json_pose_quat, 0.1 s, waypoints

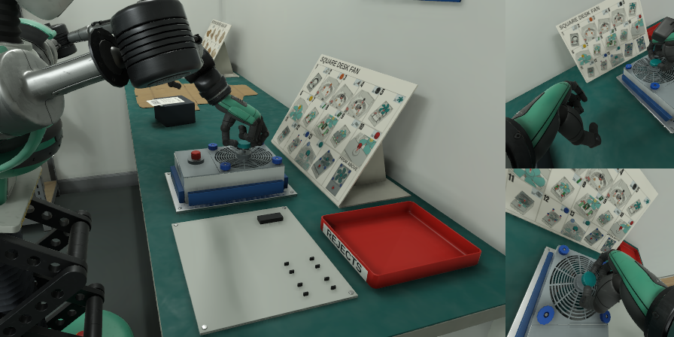R 542 -31 89, 0 1 -100, 96 -29 -1, 16, tips 17 25 106, 17 67 108, 6 44 67, -10 41 60, -22 40 54. L 465 244 170, -3 -30 -95, -100 10 0, 31, tips 16 -15 107, 16 -78 107, 6 -43 74, -10 -40 66, -22 -39 59. Base. Camera 288 -856 433, 29 86 -42, 95 -31 2
{"right": {"position": [0.542, -0.031, 0.089], "rotation": [0.004, -0.803, -0.596, -0.001], "gripper": 0.016, "thumb": [0.017, 0.025, 0.106], "index": [0.017, 0.067, 0.108], "middle": [0.006, 0.044, 0.067], "ring": [-0.010, 0.041, 0.060], "little": [-0.022, 0.040, 0.054]}, "left": {"position": [0.465, 0.244, 0.170], "rotation": [0.115, 0.665, -0.731, 0.103], "gripper": 0.031, "thumb": [0.016, -0.015, 0.107], "index": [0.016, -0.078, 0.107], "middle": [0.006, -0.043, 0.074], "ring": [-0.010, -0.040, 0.066], "little": [-0.022, -0.039, 0.059]}, "base": [0.000, 0.000, 0.000]}

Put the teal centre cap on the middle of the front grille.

{"right": {"position": [0.540, -0.030, 0.085], "rotation": [0.005, -0.805, -0.593, -0.001], "gripper": 0.012, "thumb": [0.017, 0.026, 0.105], "index": [0.018, 0.064, 0.107], "middle": [0.006, 0.044, 0.066], "ring": [-0.010, 0.042, 0.059], "little": [-0.021, 0.040, 0.054]}, "left": {"position": [0.466, 0.244, 0.170], "gripper": 0.030, "thumb": [0.015, -0.015, 0.107], "ring": [-0.010, -0.040, 0.065], "little": [-0.021, -0.040, 0.059]}}
